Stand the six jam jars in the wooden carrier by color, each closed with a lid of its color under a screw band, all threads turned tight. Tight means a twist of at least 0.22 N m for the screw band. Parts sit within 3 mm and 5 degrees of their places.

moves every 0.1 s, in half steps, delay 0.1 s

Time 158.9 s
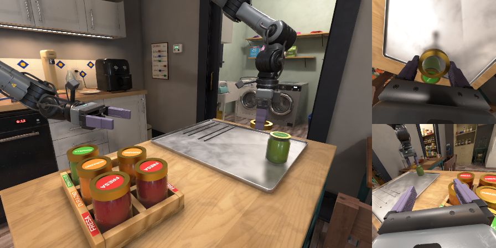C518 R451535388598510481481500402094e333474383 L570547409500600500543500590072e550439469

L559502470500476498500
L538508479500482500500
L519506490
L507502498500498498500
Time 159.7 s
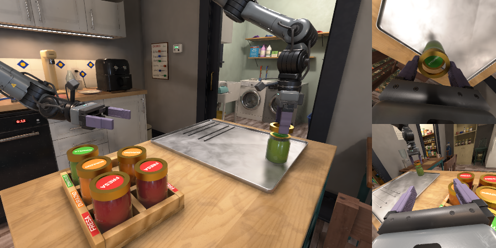C518 R451535388598510481481500402094e333474383 L580548404500600500530500595072e549442460

L499524498
L500528498
L500522500
L500510500
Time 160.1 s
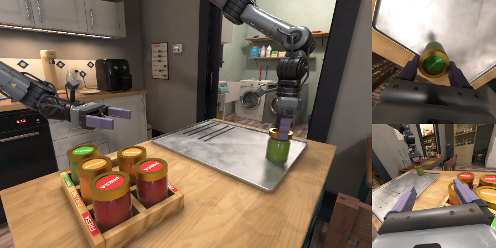C518 R451535388598510481481500402094e333474383 L580553404500600500530500595072e547444457

L500504500
hold
hold
L500504500500526500500
L500504500500556500500
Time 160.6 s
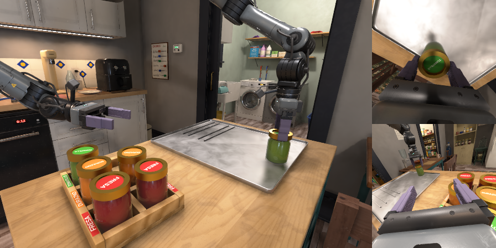C518 R451535388598510481481500402094e333474383 L580553404500600500533500594072e548444457

L500504502500580500500
L498504501500596500500
L498504501500602500500e509482488
L498504501500604500500
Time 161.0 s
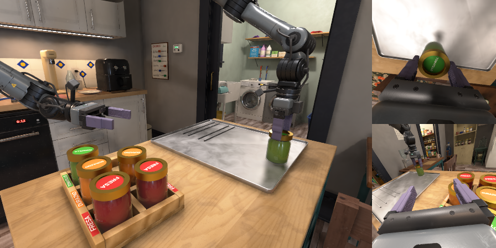C518 R451535388598510481481500402094e333474383 L580554404500600500583500556072e549441456

L498504501500604500500
L498504501500604500500
L500504502500604500500
L500504502500604500500
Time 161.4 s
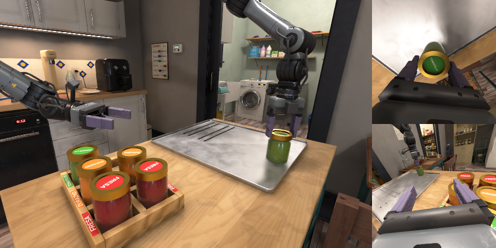C518 R451535388598510481481500402094e333474383 L580554404500600500598500480072e551438454

L500504502500604500500
L498504501500604500500
L498504501500604500500e508482484
L498504501500604498500
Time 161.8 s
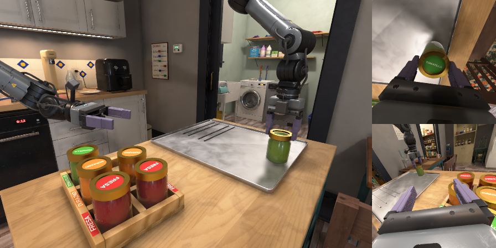C518 R451535388598510481481500402094e333474383 L580554404500600500554500416072e552434451

L498504500500604498500
L498504501500604500500
L498504501500604500500
L498506500500604500500
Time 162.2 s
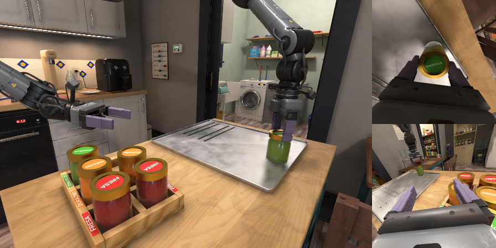C518 R451535388598510481481500402094e333474383 L580554404500600500478500403072e553431449

L498506500500602500500
L498506500500602500500e501482480
L498506501500604500500
L498506501500604500500
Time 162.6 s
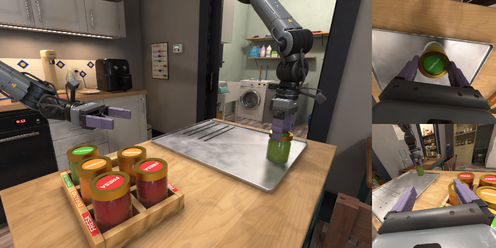C518 R451535388598510481481500402094e333474383 L580554404500600500415500447072e554427444

L498506501500604500500e497496495
L498506501500602500500e498504500
L498504501500588500500e500504502
L496504501500572500500
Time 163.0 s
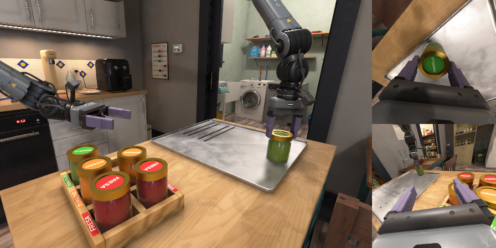C518 R451535388598510481481500402094e333474383 L580554404500600500402500522072e554426444

L498504501500548500500e498502500
L498502501500528500500
L494484500500514500500
L484462496500500500500e514474526
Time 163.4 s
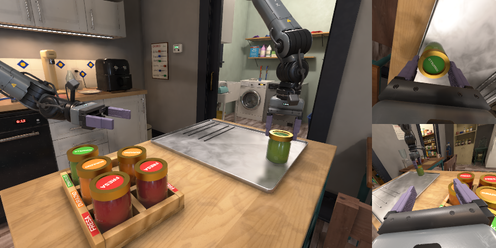C518 R451535388598510481481500402094e333474383 L580554404500600500415500552072e554425444

L458450485500474500500
L428448476500448500500
L406454470500424500500
L405458468500408500500
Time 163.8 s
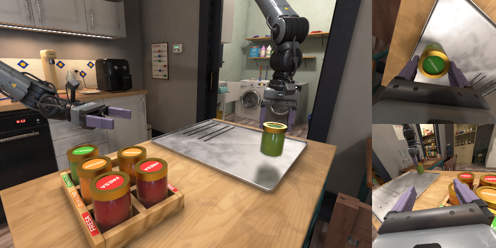C518 R451535388598510481481500402094e333474383 L567544400500600500404500527072e557420451

L403462469500402502500
R504500499 L401466469498400501500
R524500496 L401468469500400500500e495510486
R548500489 L403468469500400500500e492512473
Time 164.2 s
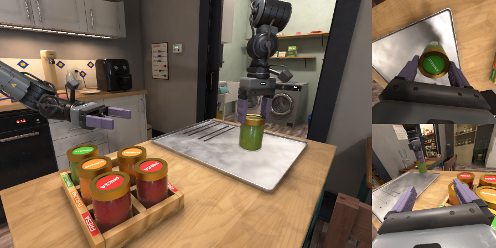C518 R452535388598510481481500402094e334474383 L545536393500600500412500453072e557422450

R574500484 L403468467500398500500e489516468
R591500482 L403470469500400502500e485522463
R598500481 L406472470500406502500e484516457
R594500480 L412472472500410500500e481514452
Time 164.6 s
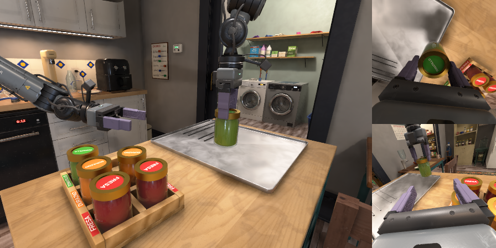C518 R469535385598510481481500402094e348479383 L524530386500600500469500405072e554426442

R596500481 L416474475500408500500e477520451
R600500478 L416476475500404502500e475522452
R596500481 L431480479500416502500e477510453
R582500484 L449484483500436500500e483490454
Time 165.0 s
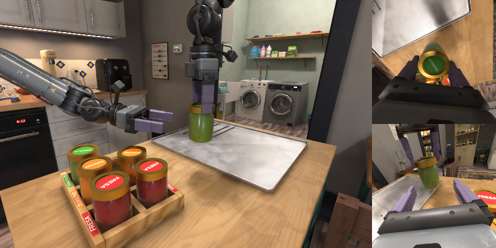C518 R491535380598509481481500402094e366482383 L505525380500600500537500407072e548430431

R561500487 L471490491500462500500e491484469
R541500492500500502466 Le499492489
R521502497 L500498500500496500500
R506500500
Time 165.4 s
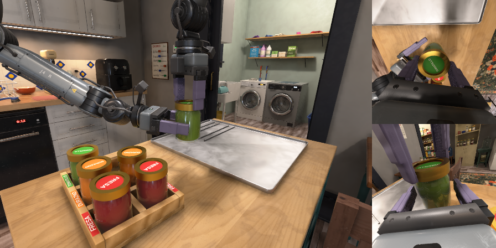C518 R504535378598510481481500402094e375482384 L500523379500600500558500419072e547428427

hold
hold
hold
R502500500
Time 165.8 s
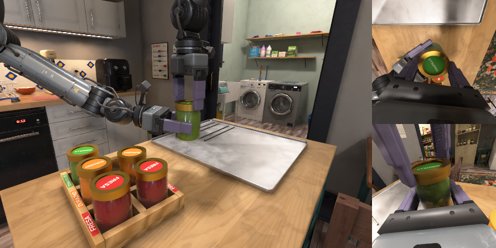C518 R504535378598510481481500402073e375482384 L500523379500600500559500419072e547428427

hold
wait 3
L500496500500546502500
L500498498500590502500
L500498498500604500500e501478488
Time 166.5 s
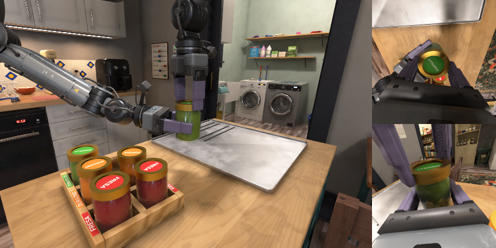C518 R504535378598510481481500402073e376482384 L500523379500600500537500407072e547427427

L499496498500604500500
L500496498500604500500
L500498500500606500500e501480488
L500498500500606500500
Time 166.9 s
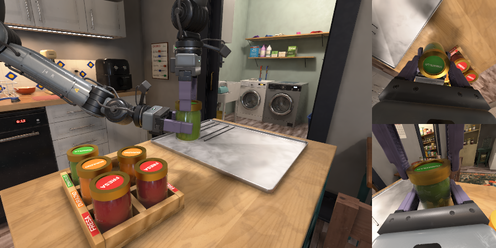C518 R504535378598510481481500402073e376482384 L500523379500600500459500409072e547422424

L500498498500604500500
L500496498500604500500e499478487
L500496498498606500500
L500498498498606500500e498474485
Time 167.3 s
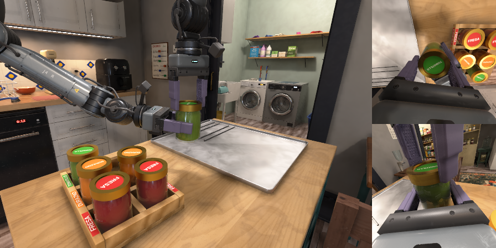C518 R504535378598510481480500402073e376482384 L500524379500600500406500467072e547418421

L500498500500604500500
L500496498500604500500
L500498498500606500500
L499498498500604500500e492474482
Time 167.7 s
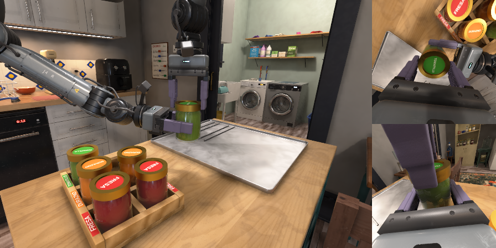C518 R504535378598510481480500402073e376482384 L500524379500600500411500545072e546413418

L500496500500600500500
L500496500500574500500
L500498500500546502500
L500498500500532502500
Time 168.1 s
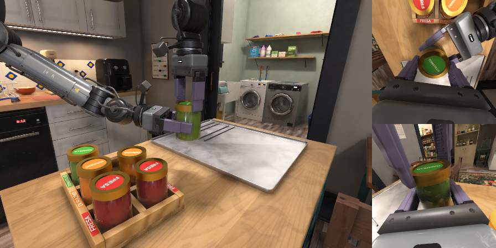C518 R504535378597510480479500402073e376482384 L500524379500600500455500589072e545410415

L500496498498526500500
L500496498498518500500
R501500502 L498496500500514500500
R500500500500500500500 L500496500500498500500
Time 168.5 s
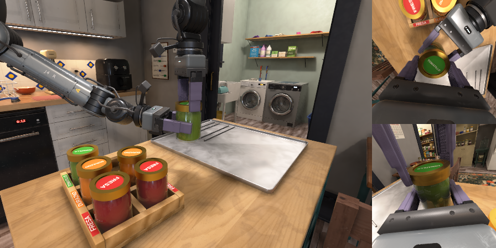C518 R504535378597510478478499402071e376482385 L500524379500600500467500594072e545409415

hold
hold
hold
hold
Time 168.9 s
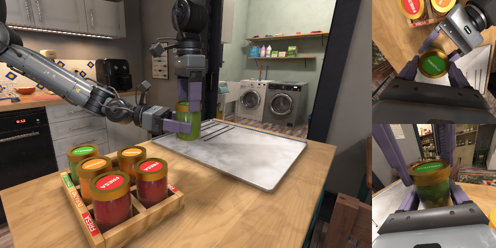C518 R504535378597510479478499402071e376482385 L500524379500600500467500594072e545409415

L500498498500512500500
R500500498500500500523 L500498498500522500500
L501496502500520500500
hold
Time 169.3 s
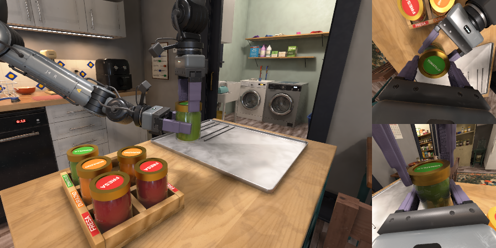C518 R504535377597510476476500403071e376483386 L500524378500600500473500596073e545409415

L500498500500512500500
L500498498500504500500
hold
R498500501 L502496500500498500500
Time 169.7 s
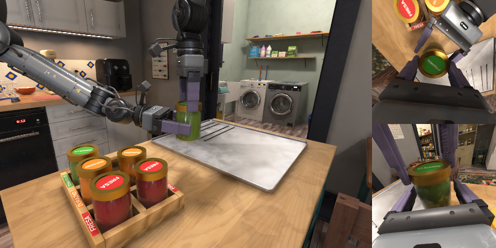C518 R504535377597510478478499402094e376482385 L500524378500600500478500598072e545408415

R476500506500496500500
R448500512 L500498500
R419500510500498500500
R404500505
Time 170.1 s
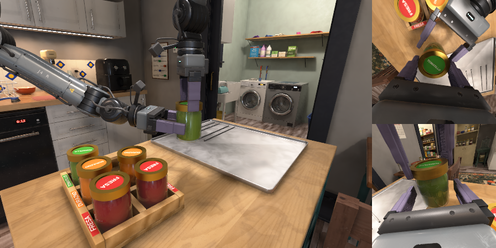C518 R496535379597510480480499402094e365482383 L500524378500600500478500597072e545408415

R413500470 L500496500500498500500
R430500433 L496496499500496500500
R451498407 L482492499500486500500
R461500400 L458490502500472500500
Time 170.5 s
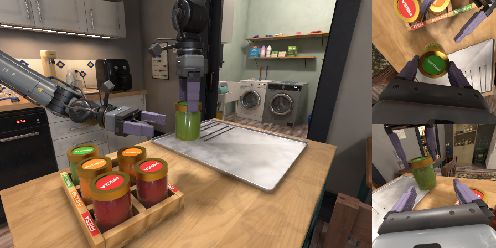C518 R478535370597510480480500402094e351478375 L499524379500600500474500597072e545409414

R471500396 L433492504500458500500
R477500395 L414496505500448500500
R481500394 L403498507500444500500
R483500395 L401500508500444500500
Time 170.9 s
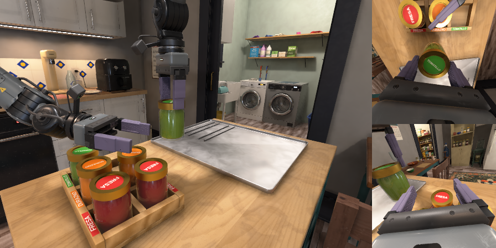C518 R472535346598510480480500402094e349474365 L483523379500600500443500582072e537415406

R488500402 L401502508500444502500
R489500413 L402502506500444502500
R494500433 L410502506500444500500
R496500451 L418502506500446500500
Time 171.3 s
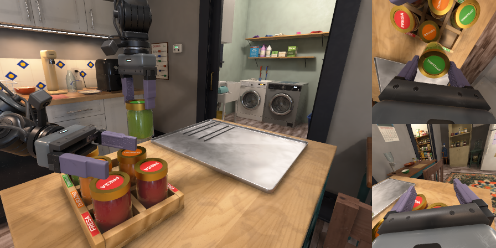C518 R469535325598510480480500402094e352471359 L461524381500600500414500551072e523425397

R498500475 L437502505500456500500e449522475
L456500503500468502500e460506480
L477498500500482502500e478498488
Le493494494
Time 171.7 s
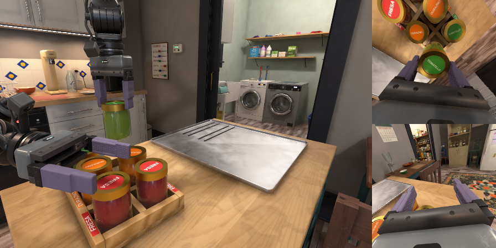C518 R469535321598510480480500402094e353471358 L448525382500600499403500523072e515428393

L502498500
hold
hold
L502520500500500498500
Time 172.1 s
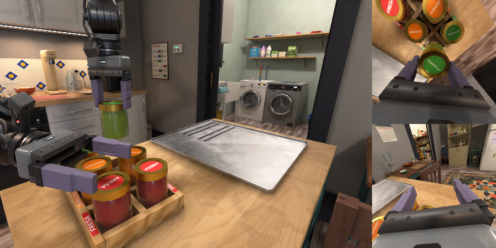C518 R469535321598510480480500402094e353471358 L448525382499600500403499522072e515427393

L501548502
L499574504
L502586500
L502582500
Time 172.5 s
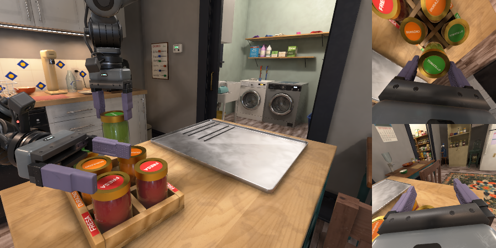C518 R469535321598510480480500402094e353471358 L448538382500600500403500522072e512436395

L500566500
L500544500
L500526498
L500510498
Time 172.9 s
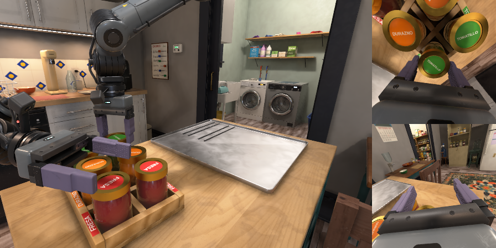C518 R469535321598510480480500402094e353471358 L448551382500600500403500522072e509442397

L500500500
hold
hold
hold
L500500500
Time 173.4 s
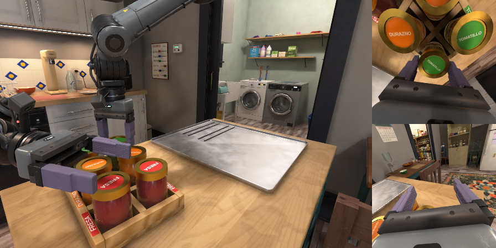C518 R469535321598510480480500402094e353471358 L448553382500600500403500522072e509442397

L498502500
L498502500
L500504500500500500510
L500502500
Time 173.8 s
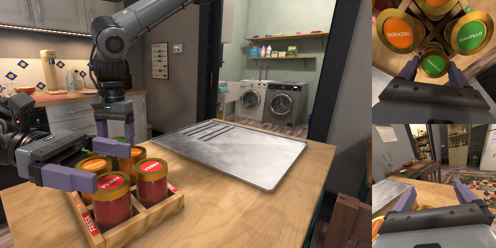C518 R469535321598510480480500402094e353471358 L448553382500600500403500522072e508443398

hold
hold
hold
hold
L502496500
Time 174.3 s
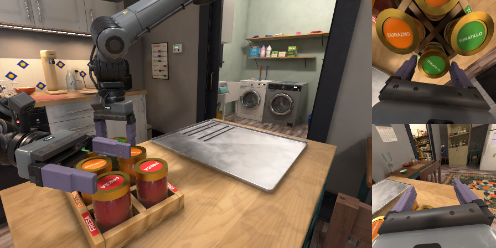C518 R469535321598510480480500402094e353471358 L448554382500600500403500522082e508443398

L502482500
L500468500
L500460498
R500498500 L506456500500500500512
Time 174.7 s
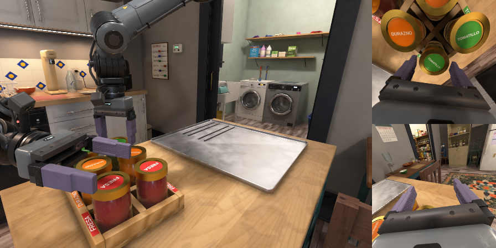C518 R469535321598510480480500402094e353471358 L448549382500600500403500522082e510440397

R498490501 L527452499
R493478502 L551446494
R487460503 L565448494e557448510
R481444503 L569452495
